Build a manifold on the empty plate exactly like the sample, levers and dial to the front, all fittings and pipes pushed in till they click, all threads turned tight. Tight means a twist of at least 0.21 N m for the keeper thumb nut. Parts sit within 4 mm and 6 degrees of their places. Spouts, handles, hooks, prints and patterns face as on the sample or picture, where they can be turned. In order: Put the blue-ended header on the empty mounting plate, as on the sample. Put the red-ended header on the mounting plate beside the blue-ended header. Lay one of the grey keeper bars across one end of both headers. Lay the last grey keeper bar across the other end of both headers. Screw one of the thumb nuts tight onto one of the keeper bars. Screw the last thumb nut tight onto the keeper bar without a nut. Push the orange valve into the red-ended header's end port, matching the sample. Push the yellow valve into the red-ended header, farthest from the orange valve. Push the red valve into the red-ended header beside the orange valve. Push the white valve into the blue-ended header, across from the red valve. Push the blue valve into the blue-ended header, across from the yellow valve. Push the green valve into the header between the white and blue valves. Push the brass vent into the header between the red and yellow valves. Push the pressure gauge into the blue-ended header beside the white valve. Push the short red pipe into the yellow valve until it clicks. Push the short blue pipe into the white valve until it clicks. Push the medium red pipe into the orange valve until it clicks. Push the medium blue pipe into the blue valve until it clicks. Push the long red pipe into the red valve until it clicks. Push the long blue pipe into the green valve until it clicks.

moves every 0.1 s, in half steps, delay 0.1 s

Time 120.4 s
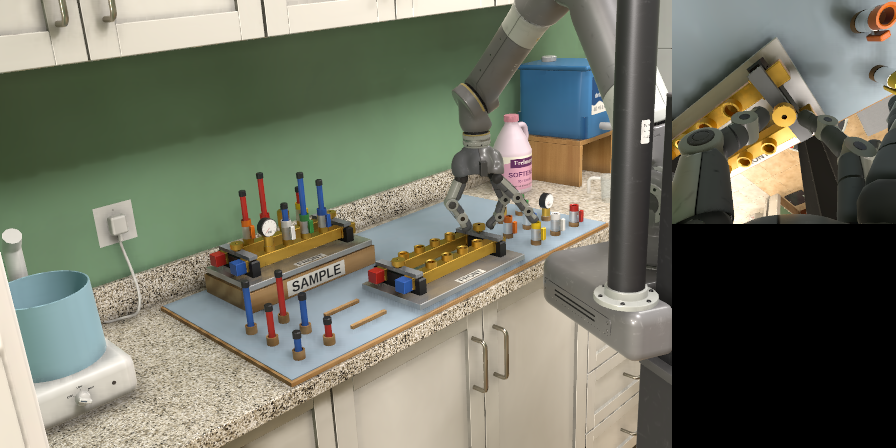C518 R572630633500600500600500506032t500471676i530617663m500526678r470615665e606501562

R500498500500400500500i500504497r500506495
R500498500498400501500i500502498
R500500500498400501500i500501499
R500502500500400500500r500502498
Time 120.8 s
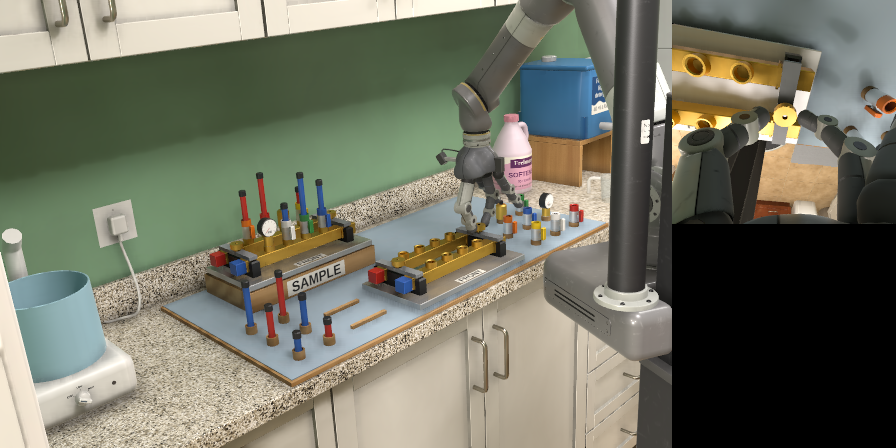C518 R571630633500600500560500580032t500471676i530624658m500526678r470623659e609501563

R500500500500400500500
R500500500500400500500
R500500500500402500500i500503497
R502500499500402500500
